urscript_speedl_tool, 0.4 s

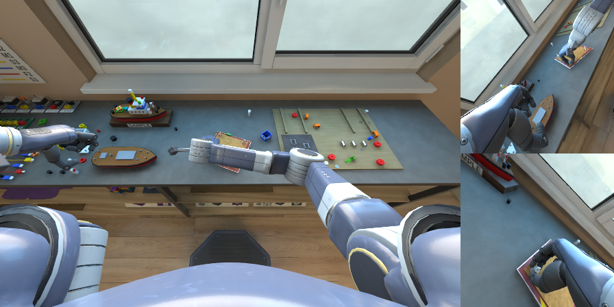R -96 601 381, 3 100 3, -1 -3 100, 10, tips 15 33 124, 24 57 126, 6 59 126, -10 40 66, -21 39 60. L -418 398 242, 1 100 0, -48 0 -88, 21, tips 17 -22 107, 17 -72 108, 6 -43 74, -10 -40 66, -21 -39 60. Base. Head 0 57. Camera 630, 0 84 54, 100 0 0

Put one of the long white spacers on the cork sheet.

speedl(in_tool([0.000, 0.000, 0.000, 0.00, 0.00, 0.00]), a=5) # right
rq_move(255) # right
set_thumb([0.000, 0.014, -0.003]) # right
set_index([-0.001, -0.005, 0.000]) # right
set_middle([0.000, -0.004, -0.002]) # right
set_ring([0.000, 0.000, -0.004]) # right
set_little([0.001, -0.001, -0.004]) # right
speedl(in_tool([0.000, 0.000, 0.000, 0.00, 0.00, 0.00]), a=5) # left
rq_move(200) # left
set_thumb([0.000, 0.000, 0.000]) # left
set_index([0.000, 0.000, 0.000]) # left
set_middle([0.000, 0.000, 0.000]) # left
set_ring([0.000, 0.000, 0.000]) # left
set_little([0.000, 0.000, 0.000]) # left
set_base([0.000, 0.000, 0.000])
set_head([0.00, 0.00])
